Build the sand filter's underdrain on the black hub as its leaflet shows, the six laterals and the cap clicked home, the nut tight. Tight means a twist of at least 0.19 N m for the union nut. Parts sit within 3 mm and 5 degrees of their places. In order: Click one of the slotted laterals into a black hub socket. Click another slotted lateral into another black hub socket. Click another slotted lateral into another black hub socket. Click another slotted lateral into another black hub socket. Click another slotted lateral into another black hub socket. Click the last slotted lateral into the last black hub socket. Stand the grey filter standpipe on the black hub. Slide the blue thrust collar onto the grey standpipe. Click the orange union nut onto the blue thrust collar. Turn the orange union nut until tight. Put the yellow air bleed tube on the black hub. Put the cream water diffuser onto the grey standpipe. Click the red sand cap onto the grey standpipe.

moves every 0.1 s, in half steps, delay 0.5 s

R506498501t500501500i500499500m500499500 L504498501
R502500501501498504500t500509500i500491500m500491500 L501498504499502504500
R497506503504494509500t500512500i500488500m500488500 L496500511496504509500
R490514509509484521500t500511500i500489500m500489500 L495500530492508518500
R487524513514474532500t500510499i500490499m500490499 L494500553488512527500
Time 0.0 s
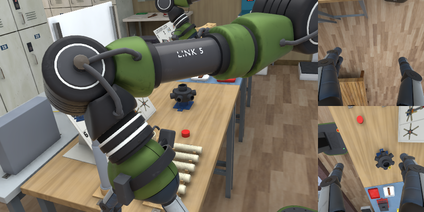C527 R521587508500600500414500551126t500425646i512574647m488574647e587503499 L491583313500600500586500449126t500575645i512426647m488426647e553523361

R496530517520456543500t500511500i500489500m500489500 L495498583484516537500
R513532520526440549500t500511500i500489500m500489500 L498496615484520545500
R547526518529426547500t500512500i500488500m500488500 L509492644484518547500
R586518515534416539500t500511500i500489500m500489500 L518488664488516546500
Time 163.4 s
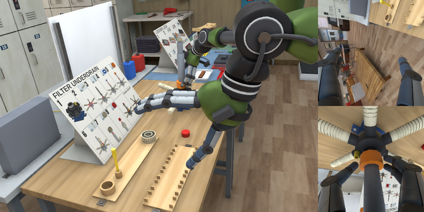C527 R517619538454588488523499403058t500462645i512537646m488537646e588547455 L499570356419556518555583488126t500575645i512426647m488426647e619530331

R501498497500506500500t500504500i500500501m500495500
R501498497500510500500t500503500i500498500m500498500
R501500497500524500500t500511498i500492499m500493499
R501500495500542500500t500518495i500485496m500487497
R501500495500560500500t500519494i500485496m500485496
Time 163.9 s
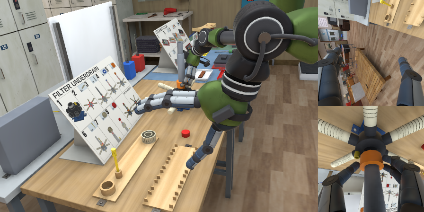C527 R518619538454588489522499403051t500466645i512533646m488533646e588547455 L499570356419556518555583488126t500575645i512426647m488426647e619530331

R500500493500572500500t500520494i500484496m500484496
R500500493500582500500
R500498493502594499500
R500498493502604499500
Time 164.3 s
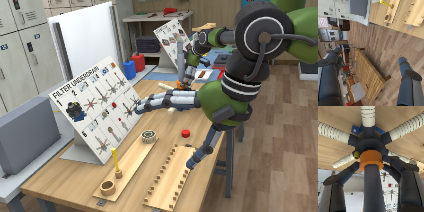C527 R518619538453588491516499401048t500467645i512532647m488532647e588547454 L499570356419556518555583488126t500575645i512426647m488426647e619530331

R499498494503610498500
R499498494503612498500
R497498495503612498500
R497498495502612499500
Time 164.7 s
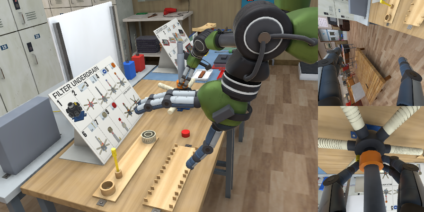C527 R518619538454588507481498402046t500467645i512530646m488530646e590547450 L499570356419556518555583488126t500575645i512426647m488426647e619530331

R497498495502612499500
R495498496499612498500
R495498496499612498500
R496498498499604498500
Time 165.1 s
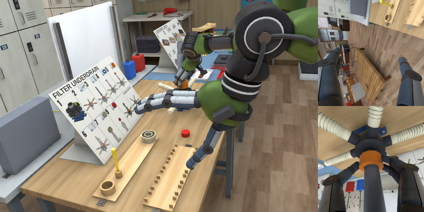C527 R518619538465588531430498428046t500467645i512530646m488530646e587547452 L499570356419556518555583488126t500575645i512426647m488426647e619530331

R498496497499584498500
R499496498497560499500
R501496497497536499500
hold
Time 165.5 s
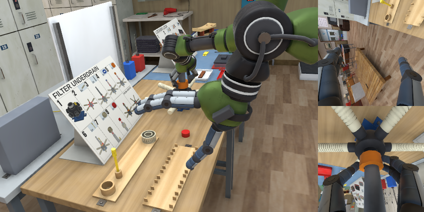C527 R517619537490588547402498482046t500468645i512531646m488530646e574544461 L499570356419556518555583488126t500575645i512426647m488426647e619530331

hold
hold
hold
R502498496500498500500t500517496i500487497m500487497
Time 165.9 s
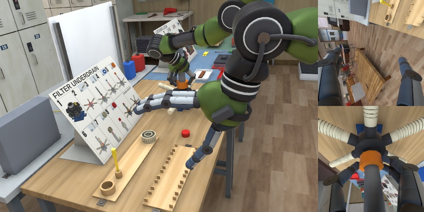C527 R517619537514588546405499531046t500468645i512531646m488530646e559538471 L499570356419556518555583488126t500575645i512426647m488426647e619530331

R502498496500496500500t500507499i500495499m500494499
R503498498500488500500t500499500i500501500m500501500
R503498498500478500500t500498500i500502500m500502500
R505498497500450500500t500497500i500502500m500503500
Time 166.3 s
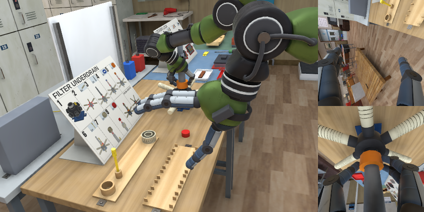C527 R517619537517588544407499538046t500468645i512531646m488531646e557537473 L499570356419556518555583488126t500575645i512426647m488426647e619530331

R506498499500418500500t500497500i500503500m500503500
R509498500500388500500t500497500
R510496501502370499500t500498500m500503500
R510496501502360499500i500502500
